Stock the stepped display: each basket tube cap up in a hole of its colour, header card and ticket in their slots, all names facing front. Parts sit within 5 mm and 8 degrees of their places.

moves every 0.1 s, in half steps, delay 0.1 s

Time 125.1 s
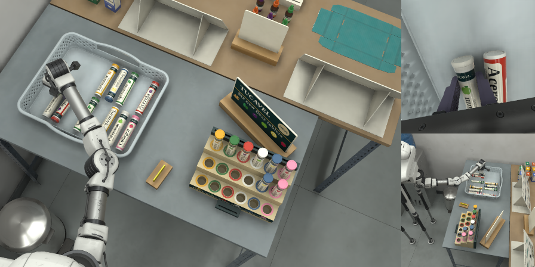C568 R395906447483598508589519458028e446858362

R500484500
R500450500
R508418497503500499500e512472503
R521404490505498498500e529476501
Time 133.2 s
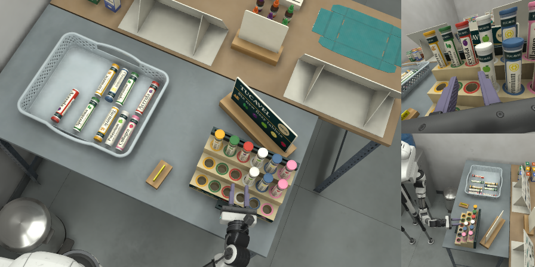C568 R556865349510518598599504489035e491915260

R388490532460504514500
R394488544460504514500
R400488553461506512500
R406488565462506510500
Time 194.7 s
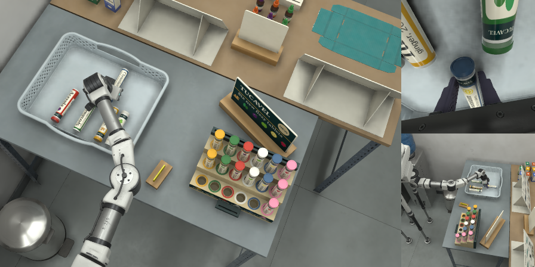C568 R445906451515593534408500540035e467846346

hold
R500500500500500500465
hold
hold
hold
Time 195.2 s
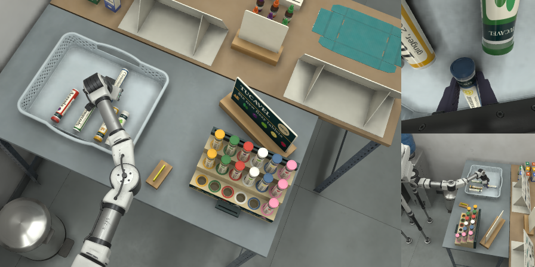C568 R445906451515593534408500540029e467846346

R500494500
R500466500
R501434498
R503414490505506503500
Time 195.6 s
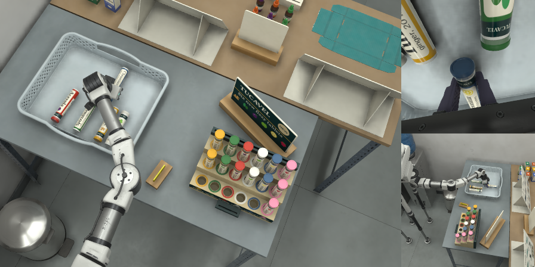C568 R445902452515593535408500540028e467845346

R506418478511514505500e548468479
R512434466516522508500
R513450460522526511500
R516458454523530511500
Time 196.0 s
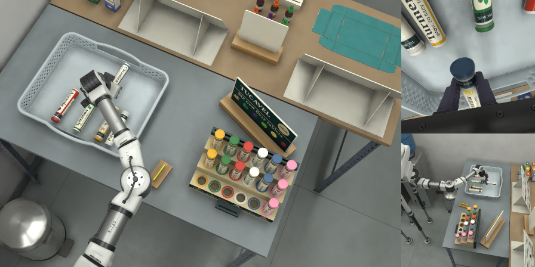C568 R447886447516590541413493549028e476839342

R518460453522530513500
R519458452522530513500
R522458451523528516500
R523456449523528516500
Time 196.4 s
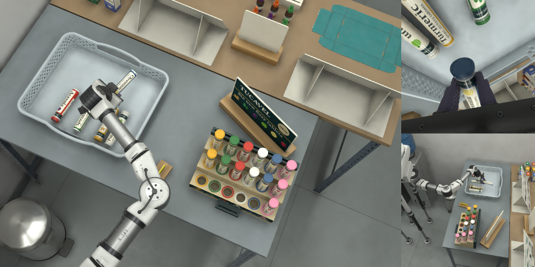C568 R450878437518583552427476564028e490836333

R527456449522528518500e556504450
R528456447522528520500e552506450
R530456448522528520500e551512447
R533454447522528520500
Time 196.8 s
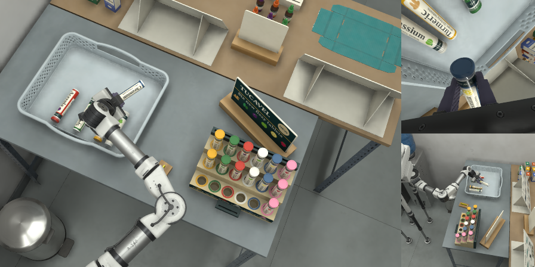C568 R456869426519576562445456571028e502836323

R535454446521526521500
R537456447520526523500
R540456446520526523500
R541456444520526523500
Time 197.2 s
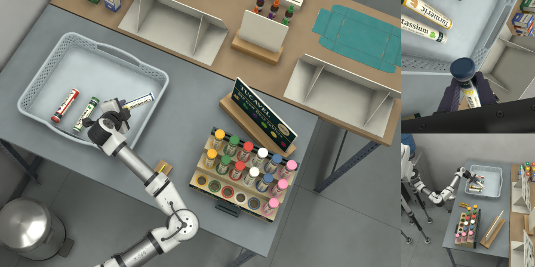C568 R463859415520569569466439571028e511838311

R543456443520526523500
R547456445519526525500
R550458444516524526500
R550460444516524526500
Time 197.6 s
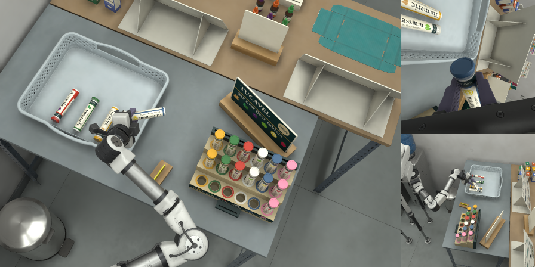C568 R472851403522563575491425566028e518842299

R552460443516526526500
R554462444516526526500e516532445
R556464445515524528500
R559466444515524528500
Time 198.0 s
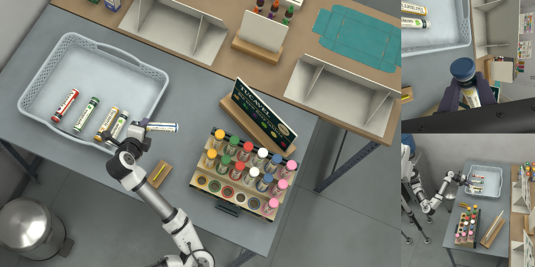C568 R482843391524558578516419556028e522847286

R562468446513526529500
R562470446513526529500
R564474447513526529500
R567476446511526528500
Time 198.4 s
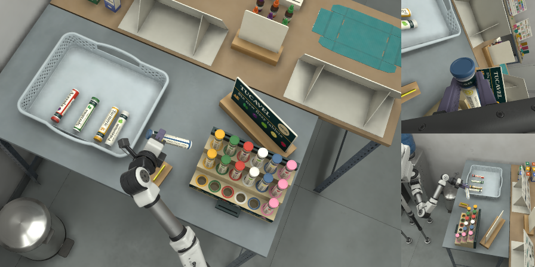C568 R495836380527555579542420542028e524853275

R568478447511526528500
R568482449511526528500
R569486449511526528500
R572490448511526528500
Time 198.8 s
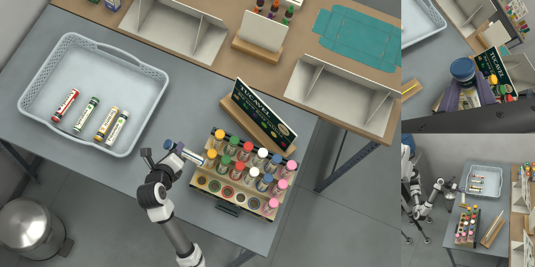C568 R509832369530554578564427526028e524859264

R574494449511526528500
R576498450508528529500e492532467
R577502453508528529500
R578510454511528528500
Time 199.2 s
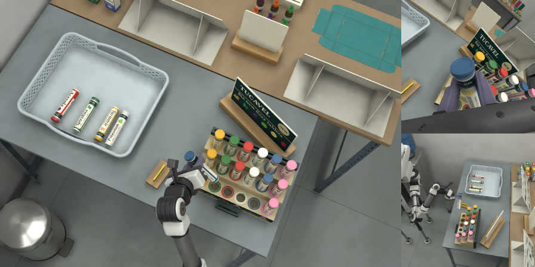C568 R524831358534555576581441507028e522865256

R578516454511526528500
R580520455511526528500
R582528456511526528500
R586538457513526529500
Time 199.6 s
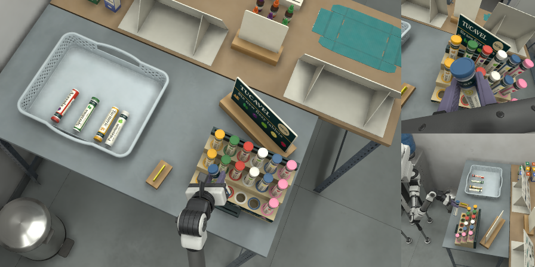C568 R540835349536556574590459487028e519872250

R587546458513524529500
R586558462515522528500
R584566465516520526500
R579574470516516526500
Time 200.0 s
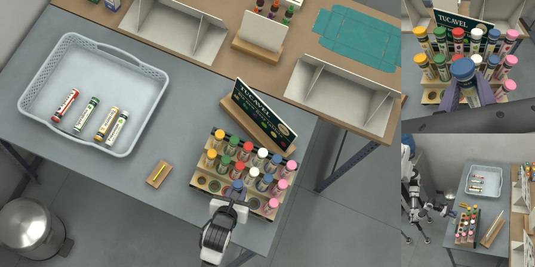C568 R557846340537556574593479469028e514882245

R573578474517512524500
R561572481516508517500
R545558486514506512500
R524532492508504506500
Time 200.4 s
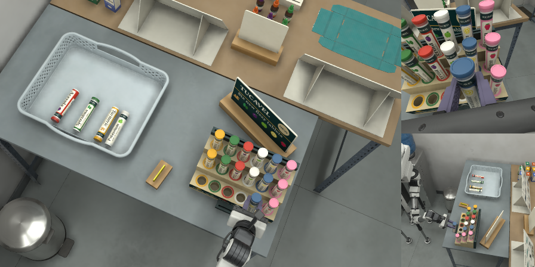C568 R571861335535553578592497461028e507893244

hold
hold
hold
hold
R509512522
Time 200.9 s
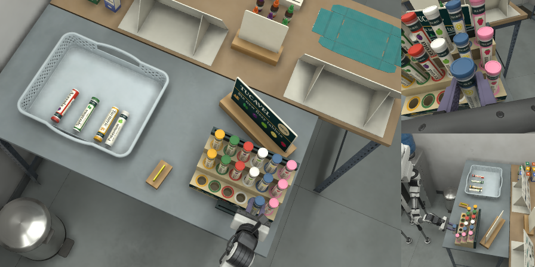C568 R573863334535551578591500460028e505896244

R518524545497500501500
R520530550
R516526539
R511516528
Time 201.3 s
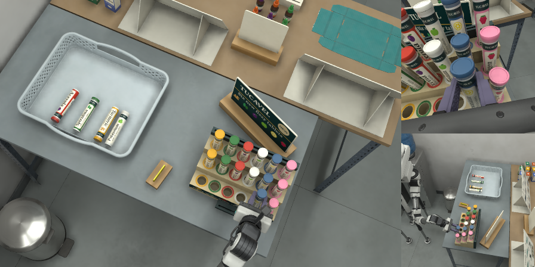C568 R576868342534553578592500460028e507895247

R507510521
R508504515
R507502512
R504500506
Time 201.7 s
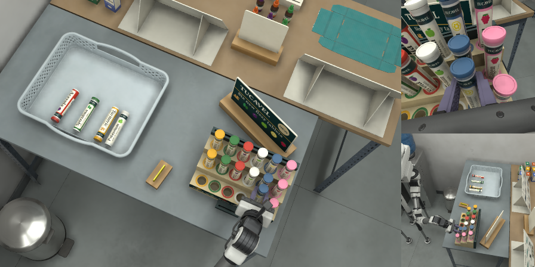C568 R578870346534553578591500460028e507895250

R499502502501500498500
R497504492508500497500
R494508486514500494500
R492512480520500492500
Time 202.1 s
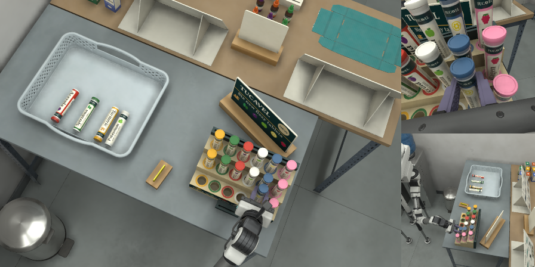C568 R578871346535550579591500460028e506896250

R491520482517498493500
R495526488511488496500
R497530496504478500500
R500524500502472501500
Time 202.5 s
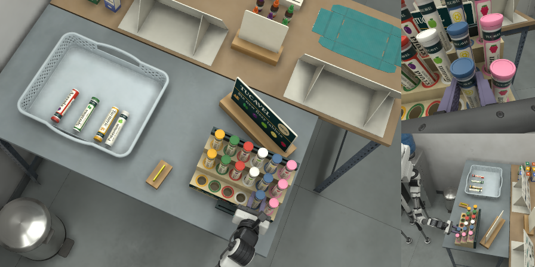C568 R576875343533540585593500464028e499904248

R497516501500474500500
R497508501500482500500
hold
R500500500
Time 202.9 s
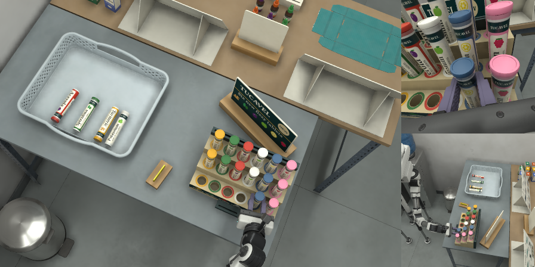C568 R576878343519540590598500479028e501902248

hold
R501500498498500499510
R500500500498500499507
R500500500
hold
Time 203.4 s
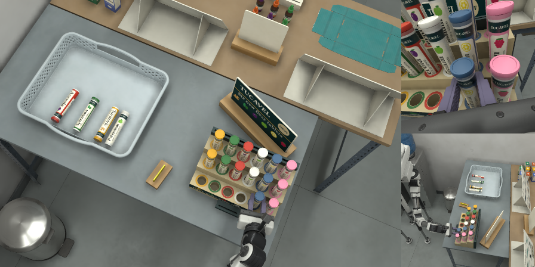C568 R576878343519540589598500479032e501902248

R501500498
R499494488
R494488475
R490480457
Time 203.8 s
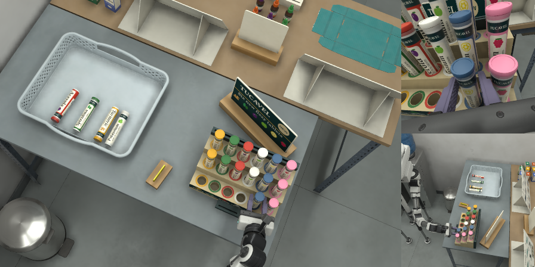C568 R576877342519540589598500479035e501902247

R483476449499500502500
R455468465488500507500
R424462492476500513500
R404460519468500515500
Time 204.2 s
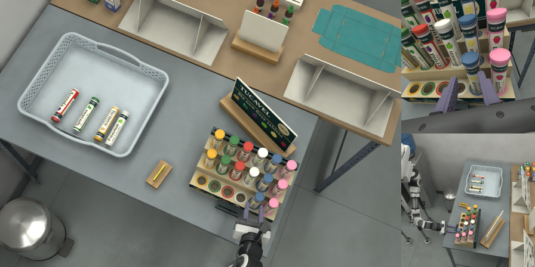C568 R569872334518546587598502479035e500902243

R397464532464500518500
R397468543462498519500
R398470548462496519500
R401474556463496517500
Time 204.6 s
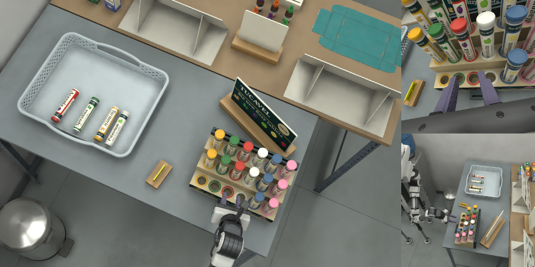C568 R549864341511567573597509478035e508892244

R402478559463496517500e558400544
R403484562463496515500e557376534
R405488562464496514500e549364540
R407494566464498514500e537370556
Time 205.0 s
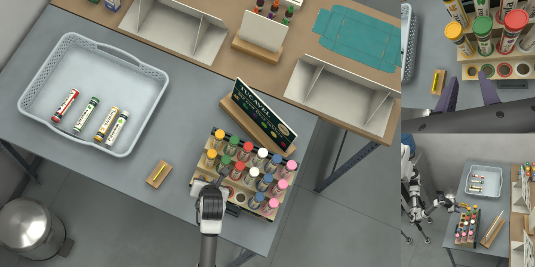C568 R529860353501584553596514477035e520872252

R408500569464498514500e523386580
R412504570468498511500e510400589
R411508572469498509500e497414601
R413512573470498507500
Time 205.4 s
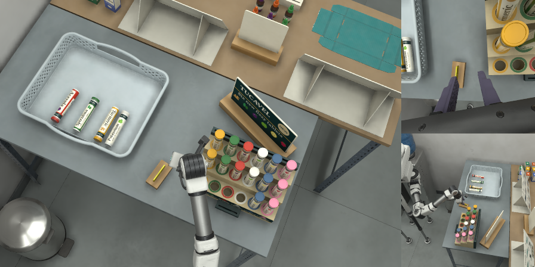C568 R511860368492595532595516474035e525848267

R415520574470500507500e476432608
R417524573472500506500e466442610
R418526571473502505500e457464610
R418532571474502503500e448490615
